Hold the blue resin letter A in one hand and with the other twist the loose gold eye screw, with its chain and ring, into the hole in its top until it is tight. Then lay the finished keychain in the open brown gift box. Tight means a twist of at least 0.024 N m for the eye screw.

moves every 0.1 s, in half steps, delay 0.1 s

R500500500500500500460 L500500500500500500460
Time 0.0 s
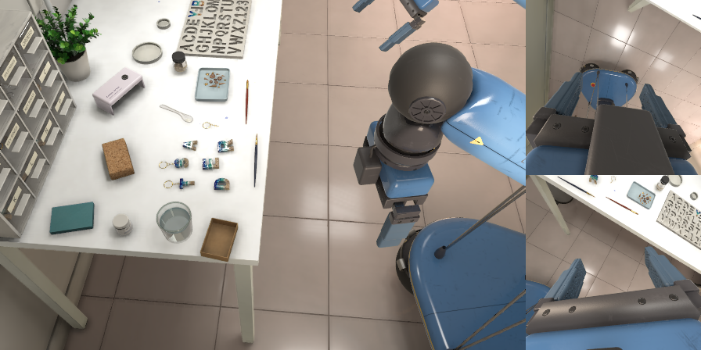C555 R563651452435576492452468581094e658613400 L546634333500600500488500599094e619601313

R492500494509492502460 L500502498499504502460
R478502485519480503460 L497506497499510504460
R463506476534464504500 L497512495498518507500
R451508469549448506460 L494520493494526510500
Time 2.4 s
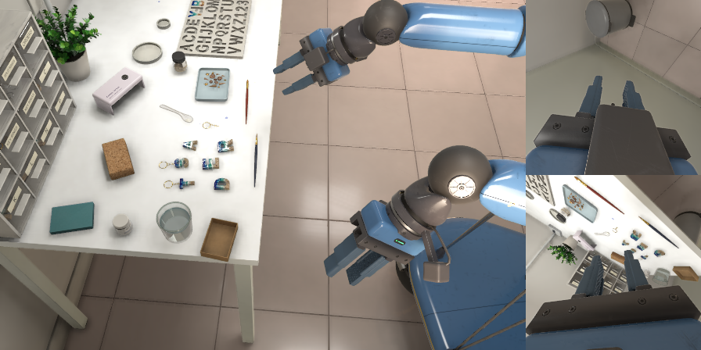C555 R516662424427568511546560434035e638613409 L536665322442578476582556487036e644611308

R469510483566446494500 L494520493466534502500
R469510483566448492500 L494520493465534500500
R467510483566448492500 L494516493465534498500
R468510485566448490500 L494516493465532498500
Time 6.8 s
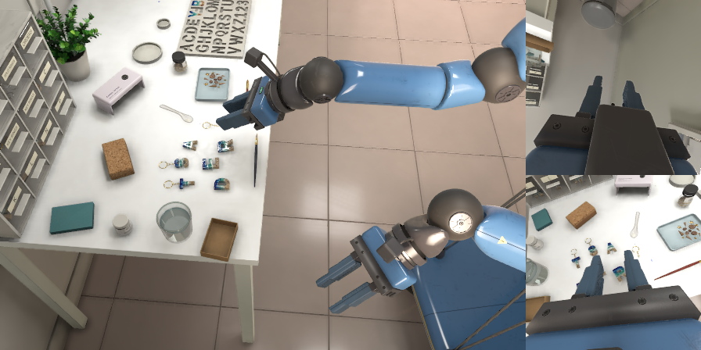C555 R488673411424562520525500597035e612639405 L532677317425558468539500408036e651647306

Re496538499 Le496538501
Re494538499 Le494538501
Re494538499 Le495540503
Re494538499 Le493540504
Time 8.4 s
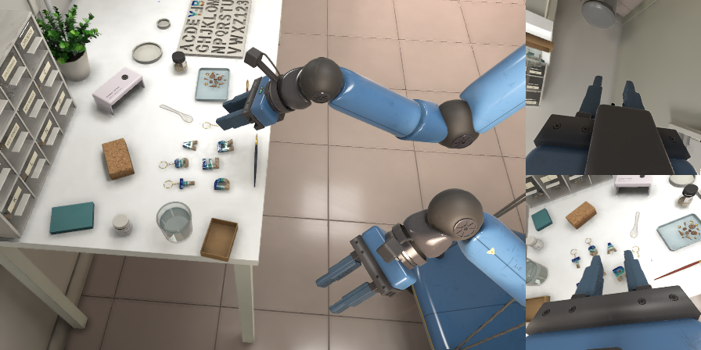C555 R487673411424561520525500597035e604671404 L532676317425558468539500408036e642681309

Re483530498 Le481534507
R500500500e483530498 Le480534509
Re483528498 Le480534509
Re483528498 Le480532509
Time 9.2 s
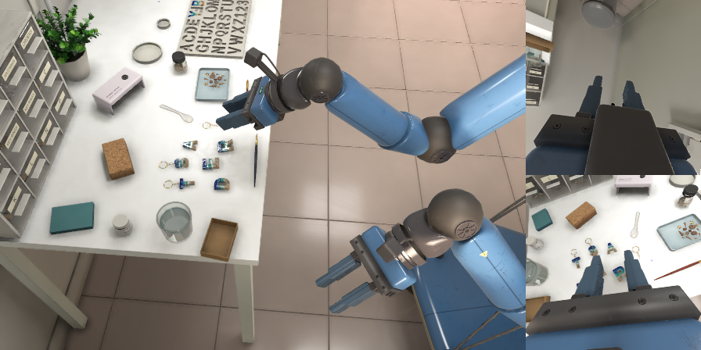C555 R487673411424561520525500597035e597683404 L532677317425558468539500408036e633694313

Re489514499 Le489516505
Re492512500 L500502500e491514504
Re492510500 Le493514504
Re494510499 Le493512504
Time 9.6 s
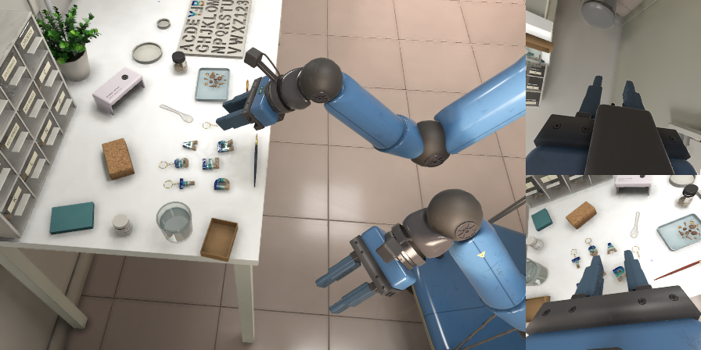C555 R487673411424561520525500597035e594687404 L532677317425558468539500408036e630698314

R502502500
Re496506499 Le496508501
hold
hold
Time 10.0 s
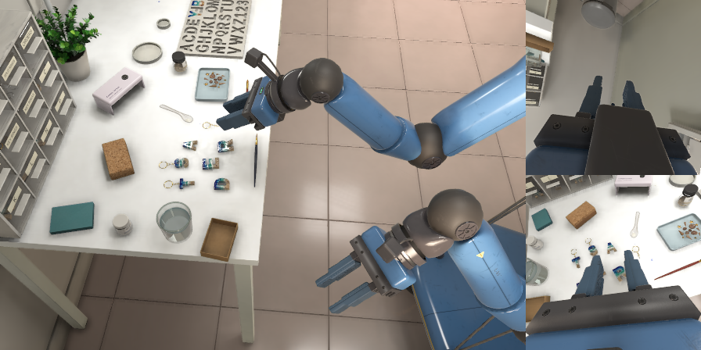C555 R488673411424561520525500597035e594688403 L532677317425558468539500408036e629699315

hold
hold
R486514503
R470530505
R456546507
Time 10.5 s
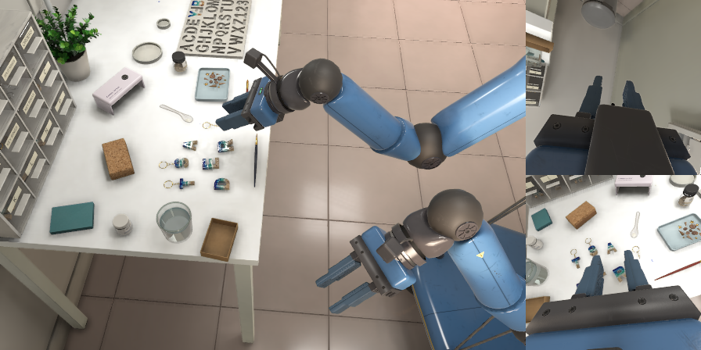C555 R485675411424562520525500597035e593688404 L532677317425558468539500408036e629700315

R446556507
R442562506
R446564505
R460554504
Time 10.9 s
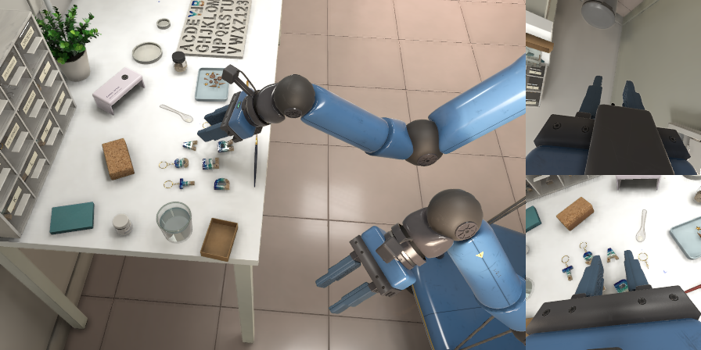C555 R474688412424562520525500597035e590685405 L532677317425558468539500408036e629700315

R474538502
R486526501
R492518502
R494512501500502500500
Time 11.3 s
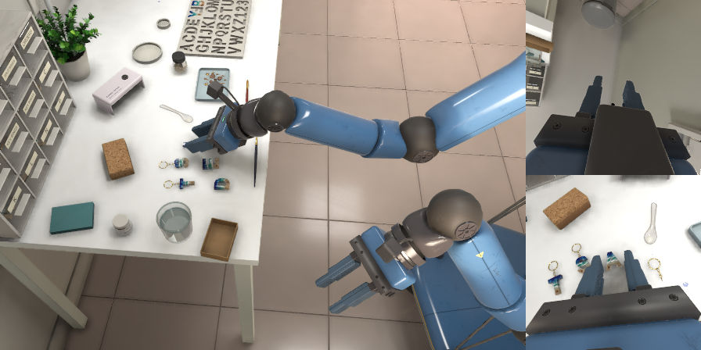C555 R468696413424562520525500597035e589684405 L532677317425558468539500408036e629700315

R496506501
hold
hold
R498504500500500500496
hold
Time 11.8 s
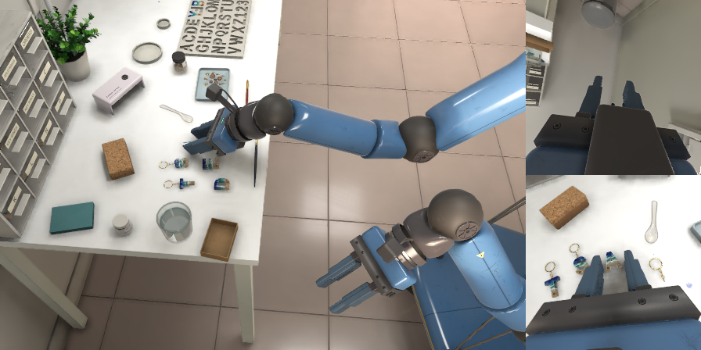C555 R468697413424561521526500596035e589684405 L532677317425558468539500408036e629700315

hold
hold
R498504500500498500496
hold
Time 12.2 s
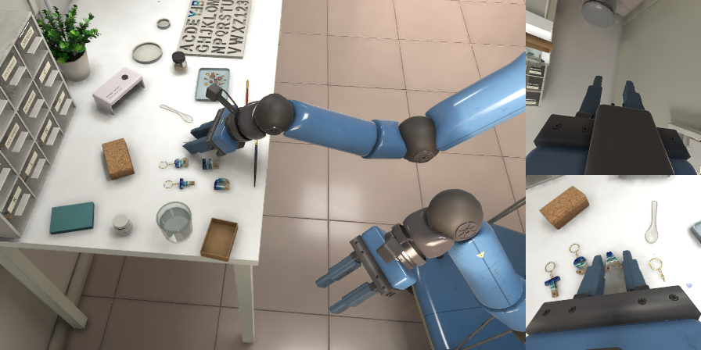C555 R468697413424561521526500597027e589684405 L532677317425558468539500408036e629700315

R498504500500500500496
hold
R500504498500500498496
R500502498
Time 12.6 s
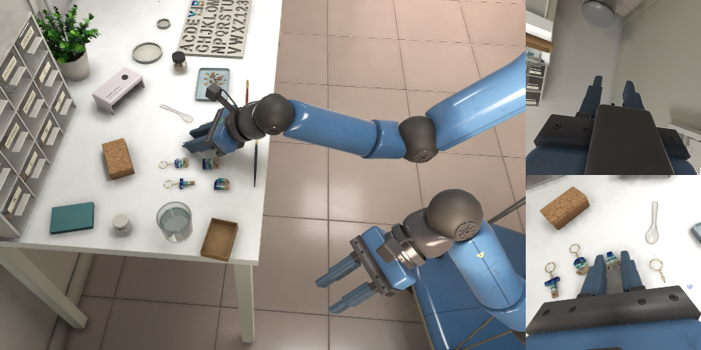C555 R468697413424561521526500597025e589684405 L532677317425558468539500408036e629700315

R501496498
R504486493
R511474485
R523466468500502502500
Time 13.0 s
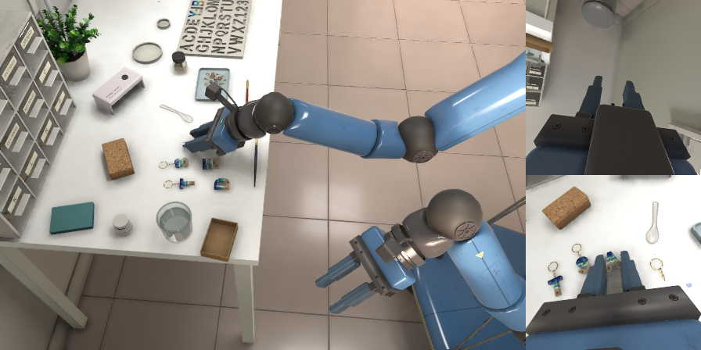C555 R469694412424562520526500597025e589684404 L532677317425558468539500408036e629700315

R538466452500506500500
R545474440500508500500
R549484432500508500500
R551492430500510500500
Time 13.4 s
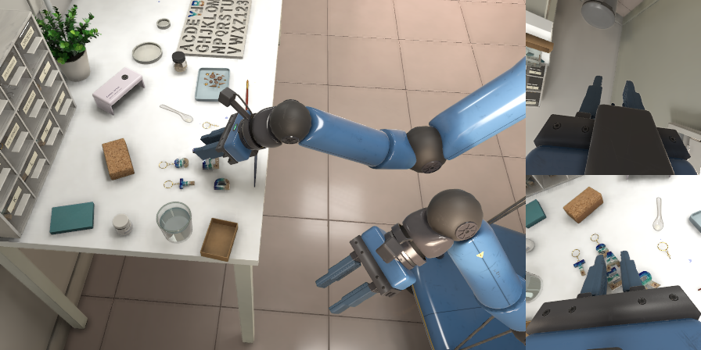C555 R477689401425561523530500595025e592686399 L532677317425558468539500408036e629700315

R551498432500510500500
R551506432500510500500
R549516432500510498500
R543524440500508500500
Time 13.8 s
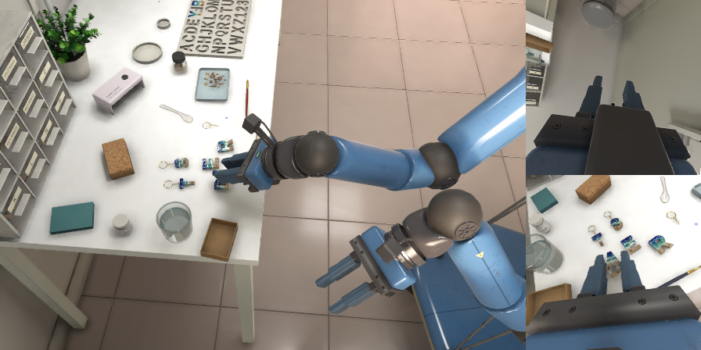C555 R488689386427561529537500593025e598689392 L532677317425558468539500408036e629700315

R536530452
R524528471500502500500
R511522485
R504518493
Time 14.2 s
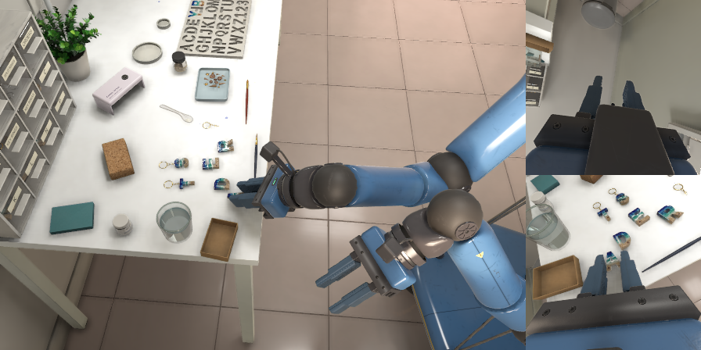C555 R495695376427561532540500592025e604692387 L532677317425558468539500408036e629700315

R501512498
hold
hold
R500502500500500498510
R500502500500500498509
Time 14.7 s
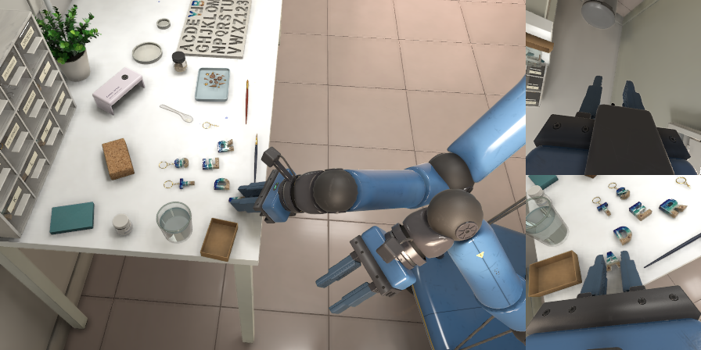C555 R495697376427561532540500592025e604693387 L532677317425558468539500408036e629700315

R500502500500500500500
hold
hold
hold
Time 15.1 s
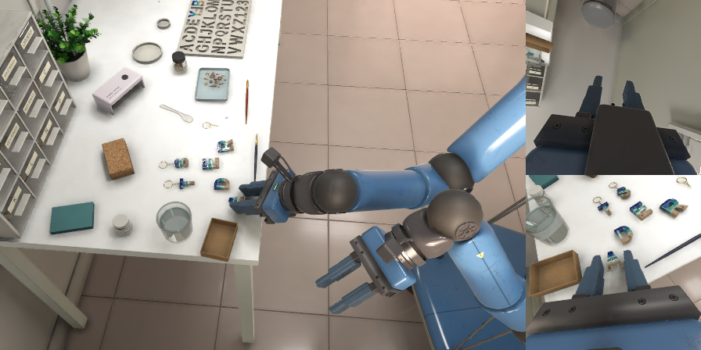C555 R495697376427561532540500592034e604693387 L532677317425558468539500408036e629700315

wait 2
R500498502
R501490504498502500500
R501474506492506502500
R501454512486510503500
R497448521475520508500
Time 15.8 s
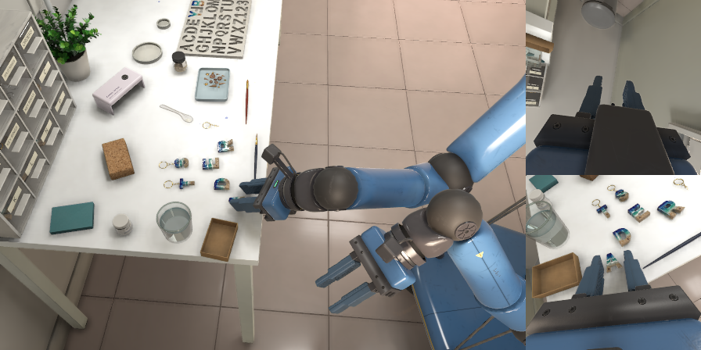C555 R495694377428562532542502591034e604692387 L532677317425558468539500408036e629700315

R493456531457534511500
R490464535446542513500
R489470538445546511500
R487476538445548511500
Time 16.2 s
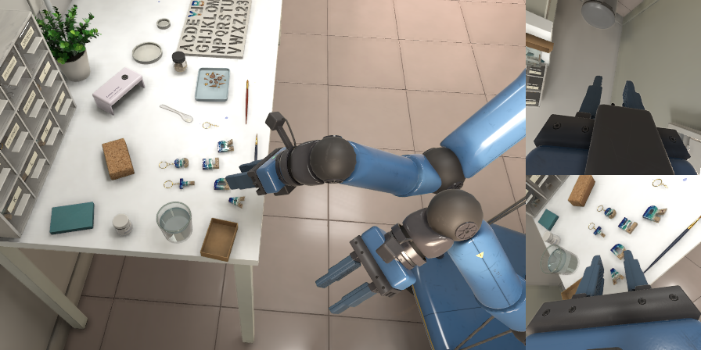C555 R494685383430565529560531574034e598689389 L532677317425558468539500408036e629700315

R487480538445548511500
R485484541447548511500 L499500511500502500500
R484486543447550509500 L493498531498504500500
R484490545447550509500 L485496555498506499500
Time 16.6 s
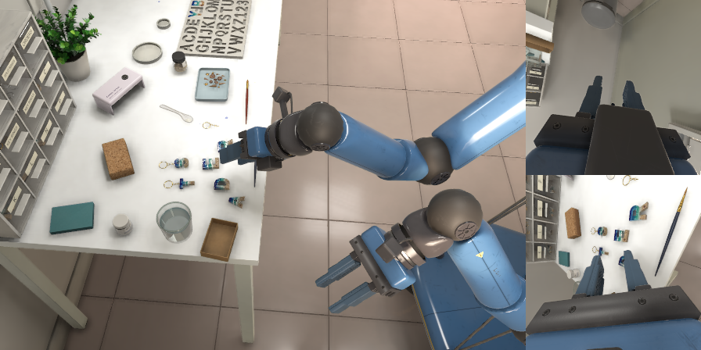C555 R491680391434571526575559529034e592685392 L532677318425558468539500408036e628700315

R484494545449550509500 L476496578498510499500
R484494545450552506500 L471498592495512497500
R484496543450554506500 L472498594495512497500
R484498543452554506500 L470498594498512499500
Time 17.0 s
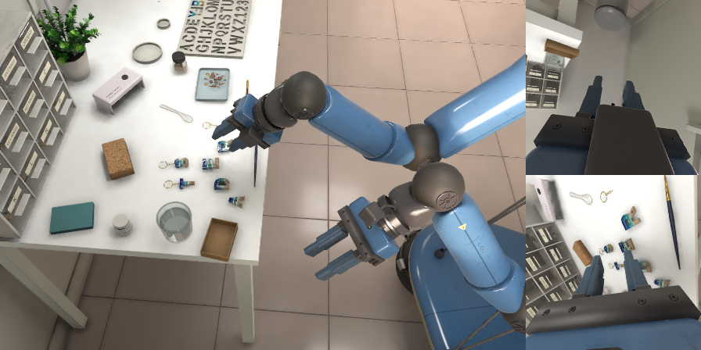C555 R487678401439576521572564474034e586681398 L527676333424558472532497405036e624696322

R484502545451556504500 L467500593498514499500
R482502546451556504500 L465502593498514499500
R482506546453556503500 L465506591500514500500
R484510545455558503500 L460510590502516501500
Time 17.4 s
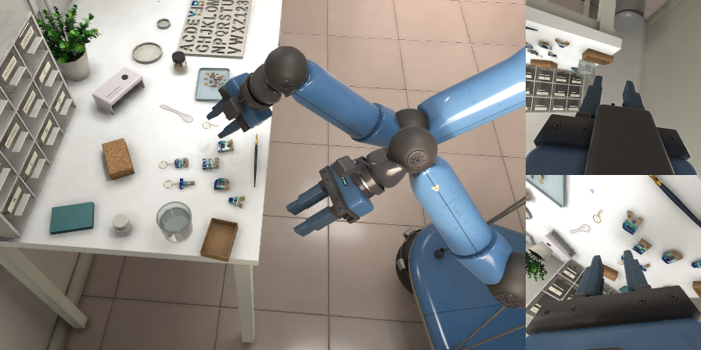C555 R483679411445582517548548427034e581676404 L520677354422559478523494403036e619690331

R484512545457560500500 L453514586504516501500
R486516545459560500500 L454518571506514501500
R486522543459560500500 L458520547509510502500
R489528538465550500500 L471516526509508502500
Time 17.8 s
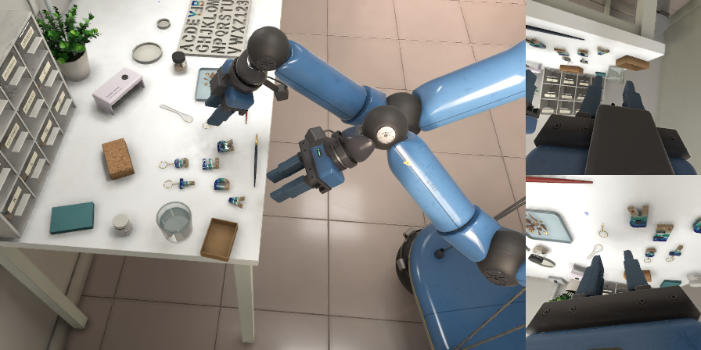C555 R480682421451586512508519402034e578672411 L510680372420559487513496401036e614683338

R493528531477534499500
R497522519489518499500
R500510508
L500500498
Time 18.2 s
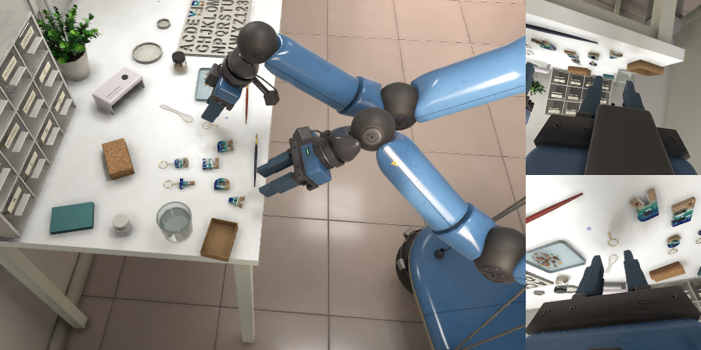C555 R478688428454588509480500402034e577670415 L507682376419558492510500400036e612682338

R500500500500500502500
hold
R502498500500500500500
hold
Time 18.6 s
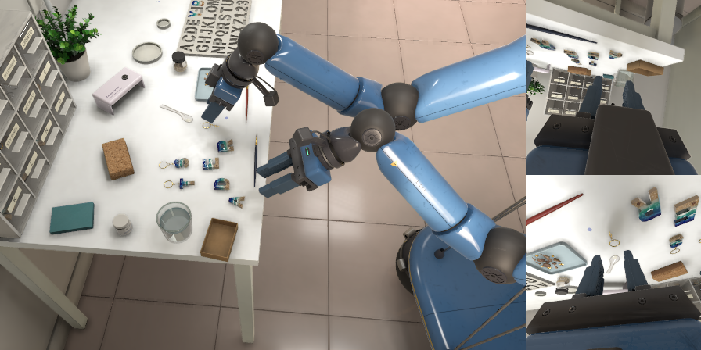C555 R478688428454588510480500402034e577670415 L507682376419558492509500400036e612682338

hold
hold
L487512499
R500500500 L472526497
L457540494
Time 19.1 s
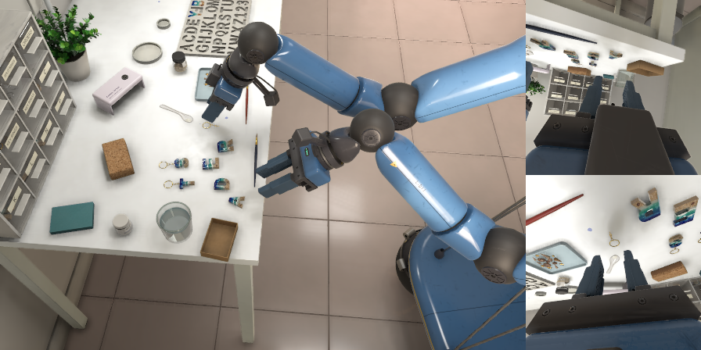C555 R478688428454588510480500402034e577670415 L505684375419558492510500400036e611682337

L451548494
L462544495500500498500
L477534497
L485522499
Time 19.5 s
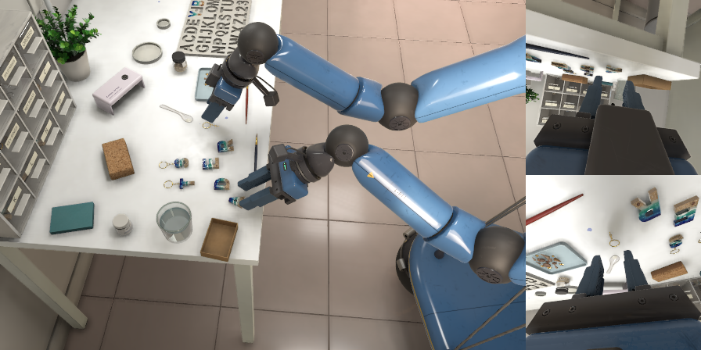C555 R478688428454588510480500402034e577670415 L496693374420559492510500400036e608679337

L492516500
L496510501
L498506500
L500506500
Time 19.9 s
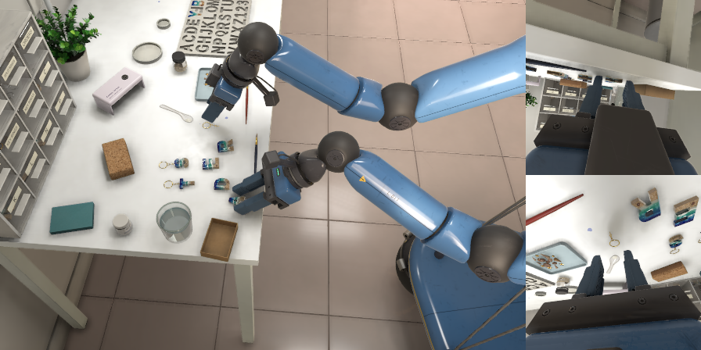C555 R478688428454588510480500402034e577670415 L494696374420559492510500400035e607678337

hold
hold
L500506500500500500465
hold
hold
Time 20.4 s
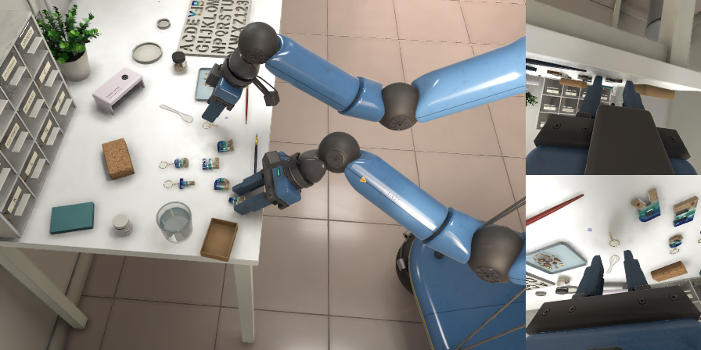C555 R478688428454588510480500402034e577670415 L494696374419559492510500400036e607679337

hold
hold
hold
L502492500
L510470498
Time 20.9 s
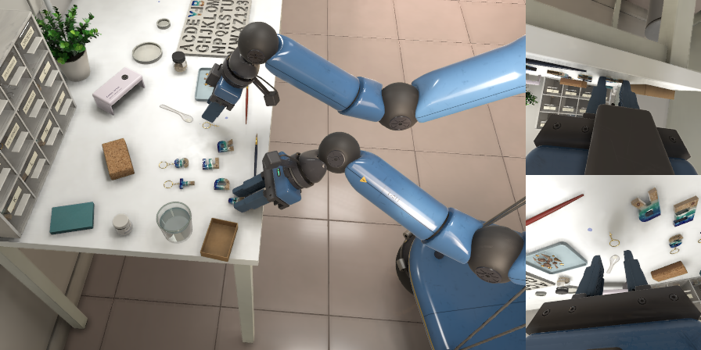C555 R478688428454588510480500402034e577670415 L494696374419558492510500400024e607679337

L516448496
L518440498
L514454499
L506480499
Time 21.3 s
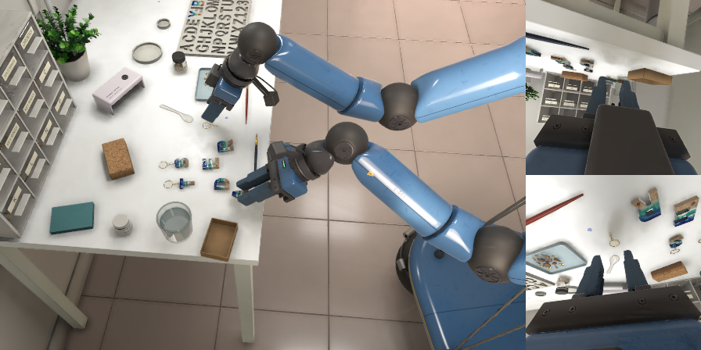C555 R478688428454588510480500402034e577670415 L497687374419559492509500400024e608679337

hold
hold
hold
R500498500500500500478 L507478496507498502500
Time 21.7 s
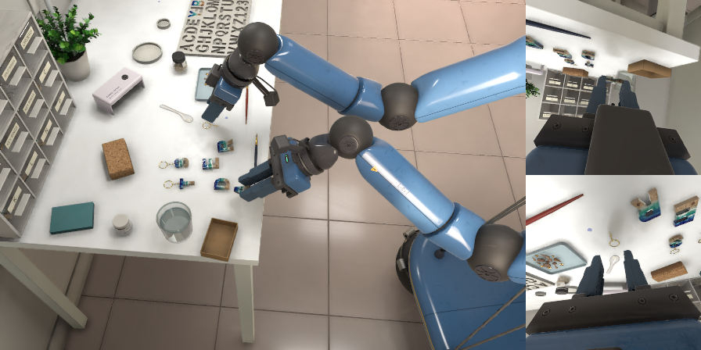C555 R478688428454588510480500402034e577670415 L498685374420559492510500400024e607679337

L513458493520498505500
L516442488544500512500
L517434486568504516500
L518436487578510514500
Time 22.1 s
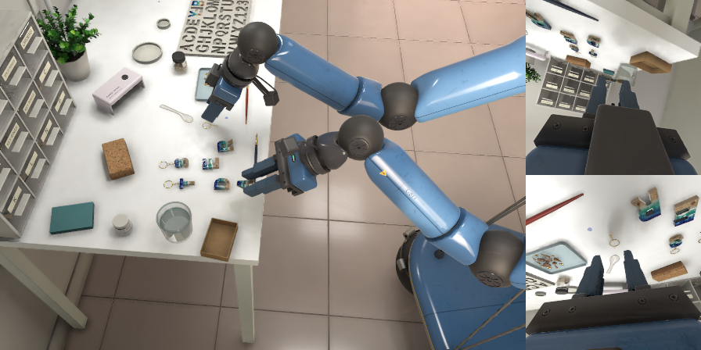C555 R478688428454588509480500402034e577670415 L500677372417556501510518402024e609682334

L516440488579512511500
L512446489580514505500
L510452489580516499500
L508458490581518493500
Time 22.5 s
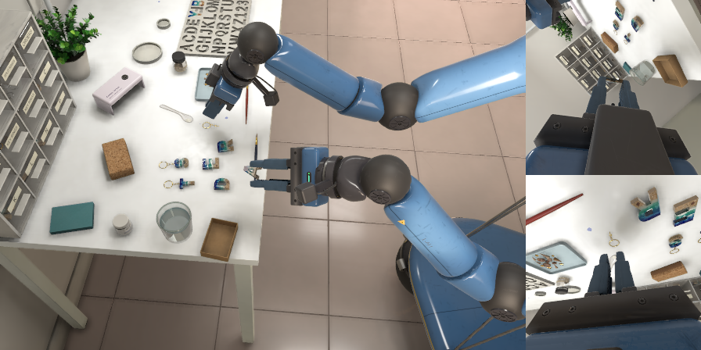C555 R478688428454588509480500402012e577670415 L503664369415537537500570429024e613689322

L508462492579520487500
L506464492575520479500
L506468492572522474500
L507470494571526470500
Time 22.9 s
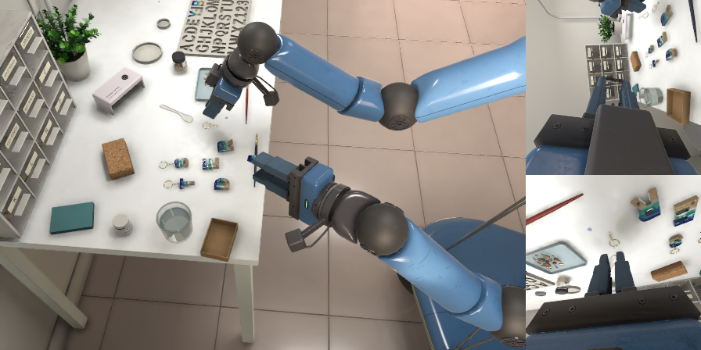C555 R478688428454588510480500402012e577670415 L505655367424514564503598481024e613692314

L506470492570528466500
L504470493565532461500
R500500500 L504470493560536460500
R500506500 L504468493558540459500
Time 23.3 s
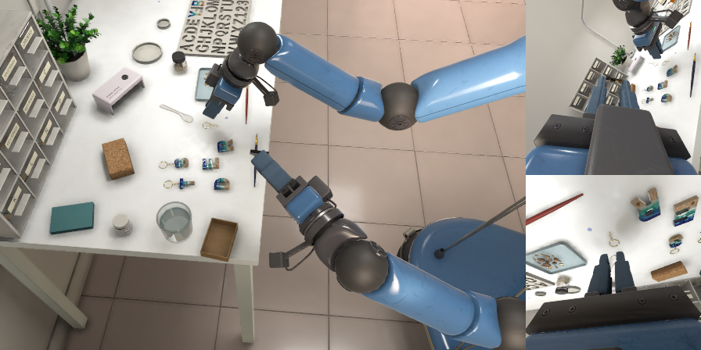C555 R478688428454588510480500402012e577670415 L506649366441494580530591529024e610690308

R500514498 L504468491555542457500
R498522499 L504468491551548457500
R498526499500502500500 L504468491545552458500
R500528498 L501464489542556461500
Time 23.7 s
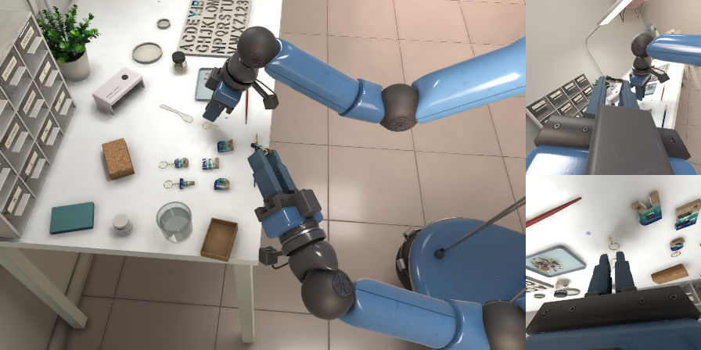C555 R478691428454588510480500402012e577671415 L506642364463473589568558545024e603685305

R500526498 L501462487538558462500
R500520500 L501462487530558464500
R500512500 L501464489525558467500
R500508500 L500468490518550473500
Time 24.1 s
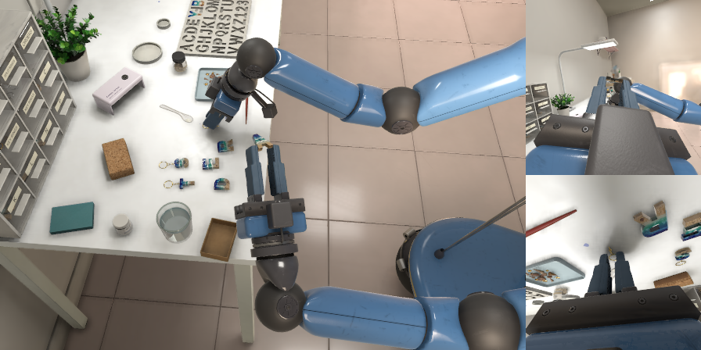C555 R477697427454588510479500402012e579673415 L507635361492454589595523520024e591671305

R500506500 L500476492513540476500
L501484494506526484500
R502502500
L498500500500502498500
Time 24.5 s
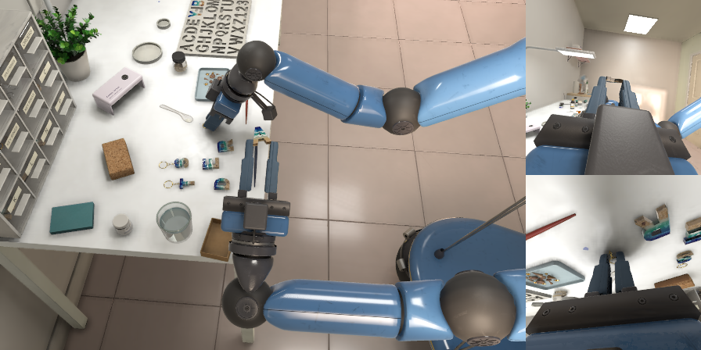C555 R477698427454588510479500402012e579673414 L507629359510445583600505492024e580654306

hold
hold
R502502500500502498497
hold
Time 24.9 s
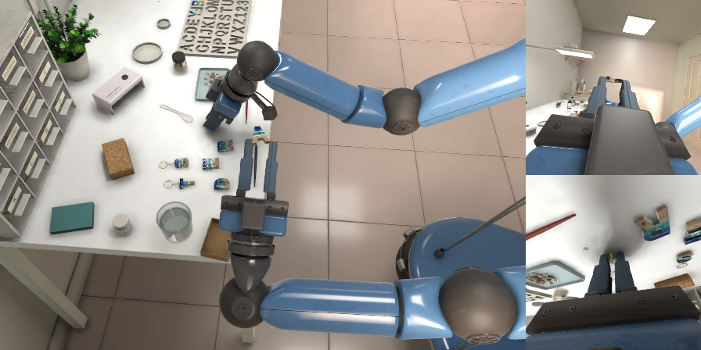C555 R477698427454588510479500402012e579673414 L506629359510445583599504491024e580652306

R500502500500500500500
hold
hold
R500502500500500498497
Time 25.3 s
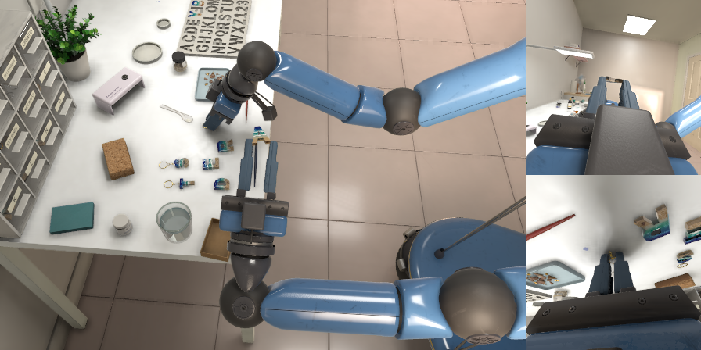C555 R477698427454588510479500402008e579673414 L506629359510445583599504491024e580652306

L500500500
hold
hold
R502498500
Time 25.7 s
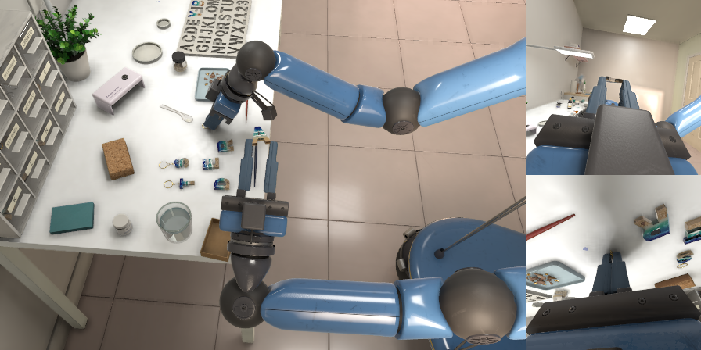C555 R477698427454588510479500402004e579673414 L506629359510445583599504491024e580652306

R502492500
R501474498
R502454493
R506436484499502504500
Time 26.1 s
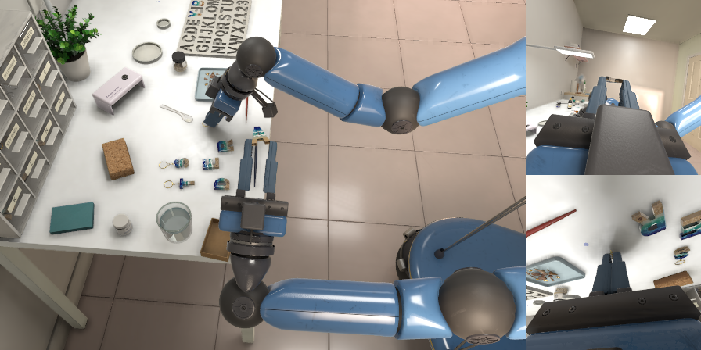C555 R478694427454588510479500402004e578672414 L506629359510445583599504491024e580653306

R512418474498508507500
R516408465493516512500
R521406458488524519500
R526412454487530524500
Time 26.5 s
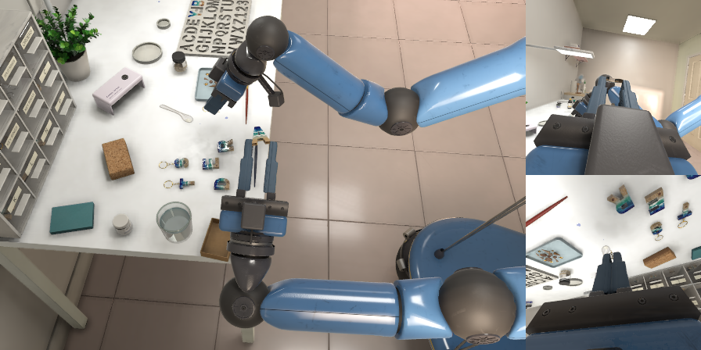C555 R480676421449585511470494405004e577670412 L506629359510445583599504491024e580652306

R527414450484532527500
R530418445480534530500
R531420443477536532500
R533424440472536536500
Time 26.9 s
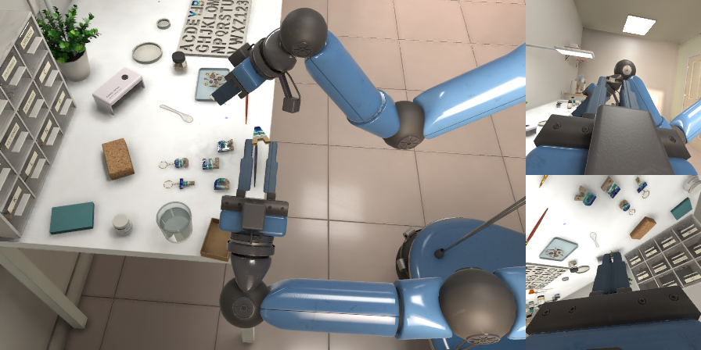C555 R487657409435574515451474417004e578673405 L506629359510445583599504491024e580652306

R534426438466538539500
R534430438463538540500
R534436438461534541500
R532444439459532543500
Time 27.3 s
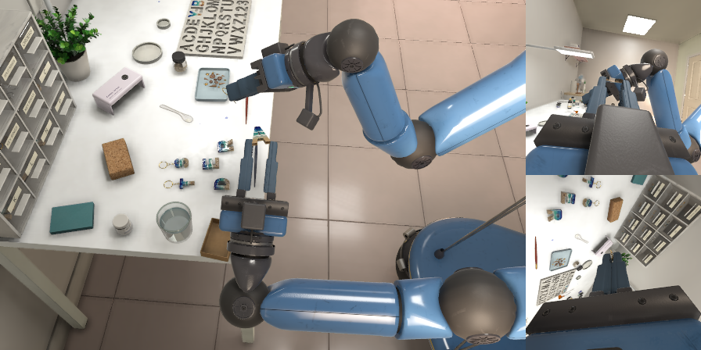C555 R494641396420557518444439444004e582676395 L506629359510445583599504491024e580652306

R529450441458530545500
R527456444456526546500
R525462444454522546500
R522468445463516540500
